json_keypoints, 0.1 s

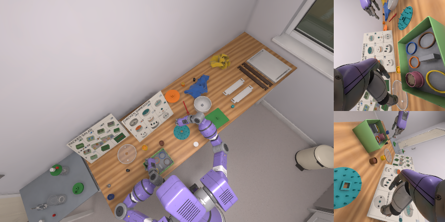R 569 -327 187, 58 -10 -81, 17 98 0, 32, tips 16 14 124, 15 79 126, 6 44 74, -10 40 66. L 457 91 175, 43 49 -76, -70 71 6, 34, tips 15 -13 124, 15 -81 126, 7 -43 74, -10 -40 66. Base. Camera 202 -55 1471, 36 -17 -92, -61 -79 -9
{"right": {"points": [499.9, -315.5, 284.0, 565.0, -352.9, 186.8, 574.0, -301.6, 187.0], "thumb": [15.6, 14.3, 124.4], "index": [14.8, 79.1, 125.6], "middle": [6.2, 43.7, 73.8], "ring": [-9.9, 40.2, 66.0]}, "left": {"points": [404.5, 32.2, 265.9, 437.7, 110.4, 176.9, 475.6, 71.5, 173.5], "thumb": [15.0, -12.7, 124.3], "index": [14.9, -80.9, 125.6], "middle": [6.6, -43.2, 73.7], "ring": [-9.8, -40.3, 66.1]}, "base": [0.0, 0.0, 0.000]}

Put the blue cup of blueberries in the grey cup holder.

{"right": {"points": [500.0, -315.3, 283.8, 565.0, -352.8, 186.6, 574.0, -301.5, 186.8], "thumb": [15.6, 13.9, 124.4], "index": [14.8, 78.9, 125.6], "middle": [6.2, 43.7, 73.9], "ring": [-9.9, 40.3, 65.8]}, "left": {"points": [414.9, 46.3, 262.0, 442.6, 124.2, 170.9, 479.6, 84.6, 164.6], "thumb": [15.1, -12.7, 124.3], "index": [15.6, -81.5, 125.5], "middle": [6.6, -44.0, 73.3], "ring": [-9.8, -40.3, 66.2]}, "base": [-0.1, 0.0, 0.000]}
